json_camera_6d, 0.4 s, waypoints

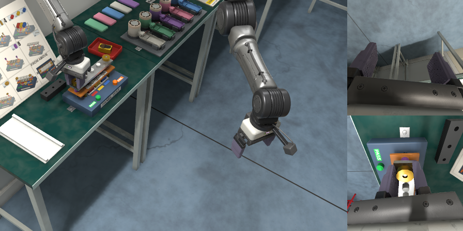R -335 -118 1265, -12 65 75, -92 -35 16, 28. L 221 82 1044, -12 65 75, -87 29 -39, 94. Base. Camera 1022, 12 -65 -75
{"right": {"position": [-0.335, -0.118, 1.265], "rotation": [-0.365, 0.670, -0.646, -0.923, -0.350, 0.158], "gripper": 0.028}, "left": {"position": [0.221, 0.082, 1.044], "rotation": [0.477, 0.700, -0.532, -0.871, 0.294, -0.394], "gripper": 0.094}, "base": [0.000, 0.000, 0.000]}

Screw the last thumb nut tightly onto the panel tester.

{"right": {"position": [-0.336, -0.118, 1.265], "rotation": [-0.369, 0.669, -0.645, -0.922, -0.353, 0.160], "gripper": 0.043}, "left": {"position": [0.221, 0.082, 1.044], "rotation": [0.477, 0.700, -0.532, -0.871, 0.294, -0.394], "gripper": 0.094}, "base": [0.000, 0.000, 0.000]}
